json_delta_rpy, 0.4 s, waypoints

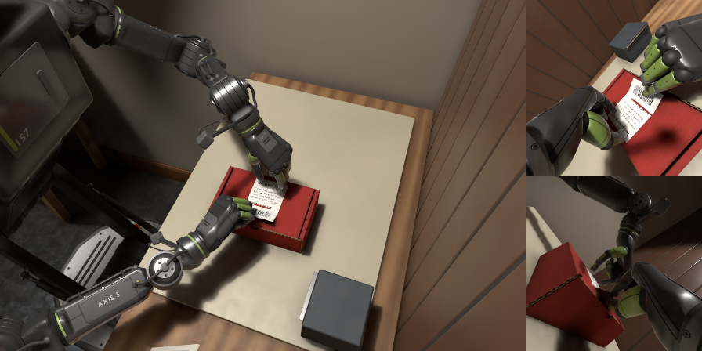R 493 65 97, 57 61 -56, -1 68 73, 0, tips 17 37 124, 19 47 124, 6 45 63, -10 43 56, -22 42 51. L 500 151 98, 0 0 -100, -96 28 0, 21, tips 15 -21 124, 16 -72 125, 7 -44 75, -10 -40 66, -21 -39 60. Base. Camera 710 -359 895, -23 53 -81, 93 36 -3

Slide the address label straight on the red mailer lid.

{"right": {"position": {"x": -0.5, "y": 0.4, "z": -1.2}, "rotation": {"roll": -0.1, "pitch": 0.1, "yaw": 0.1}, "thumb": {"thumb_x": 1.0, "thumb_y": 16.6, "thumb_z": -6.1}, "index": {"index_x": 0.2, "index_y": -10.4, "index_z": -4.6}, "middle": {"middle_x": 0.0, "middle_y": 0.0, "middle_z": -0.1}, "ring": {"ring_x": -0.1, "ring_y": 0.1, "ring_z": -0.2}, "little": {"little_x": 0.4, "little_y": 0.0, "little_z": -0.1}}, "left": {"position": {"x": -0.2, "y": -0.2, "z": -9.3}, "thumb": {"thumb_x": 0.1, "thumb_y": 0.2, "thumb_z": 0.0}, "index": {"index_x": 0.0, "index_y": -0.1, "index_z": 0.0}, "middle": {"middle_x": 0.0, "middle_y": 0.1, "middle_z": 0.0}, "ring": {"ring_x": 0.0, "ring_y": 0.0, "ring_z": 0.1}, "little": {"little_x": 0.2, "little_y": 0.2, "little_z": -0.2}}, "base": {"forward": 0.0, "left": 0.2, "turn_left": 0.0}}
